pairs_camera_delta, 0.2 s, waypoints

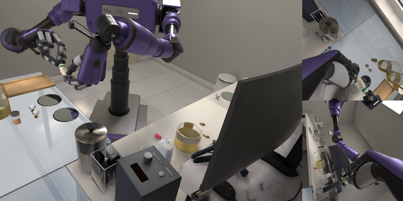R -478 -204 1151, 53 78 -32, 77 -60 -19, 0, tips 26 69 217, 42 96 220, 11 94 218, -17 73 99, -38 73 90. L -397 -123 1097, -73 8 68, -8 -100 2, 0, tips 26 -70 217, 42 -94 219, 11 -95 219, -18 -75 98, -39 -73 89. Camera 806, 11 -84 -53

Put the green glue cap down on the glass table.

R: position x=+0 y=-1 z=-1 rotation rx=-9.9 ry=-15.9 rz=+6.8 thumb thumb_x=+1 thumb_y=+8 thumb_z=-2 index index_x=-1 index_y=-4 index_z=-1 middle middle_x=+0 middle_y=-2 middle_z=-1 ring ring_x=-1 ring_y=+3 ring_z=-1 little little_x=+1 little_y=+0 little_z=+0 | L: position x=-1 y=-1 z=+0 rotation rx=-0.1 ry=+0.2 rz=+0.3 thumb thumb_x=+1 thumb_y=-13 thumb_z=-4 index index_x=-1 index_y=+4 index_z=-2 middle middle_x=+0 middle_y=+5 middle_z=-2 ring ring_x=-1 ring_y=+0 ring_z=+0 little little_x=+1 little_y=+1 little_z=+0
